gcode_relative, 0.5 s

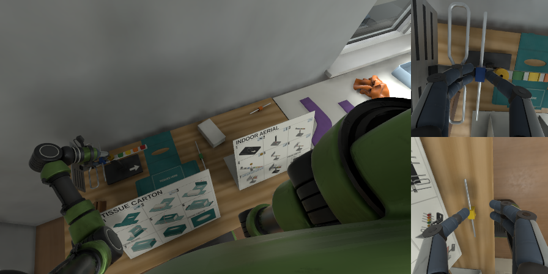R 141 -532 835, 12 0 -99, -99 0 -12, 36, tips 0 -27 145, 12 26 147, -12 26 146. L 575 293 937, 28 -1 -96, 2 -100 2, 21, tips 0 19 145, 12 -19 146, -12 -19 147. Base. Camera 95 -24 1708, 47 -18 -86, -36 -93 0

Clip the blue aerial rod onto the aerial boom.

T2 G91 G1 X1.7 Y-9.3 Z15.1 A-6.8 B13.6 C-1.6 S22.9
T2 M100 (index) 0.0 -1.2 0.0
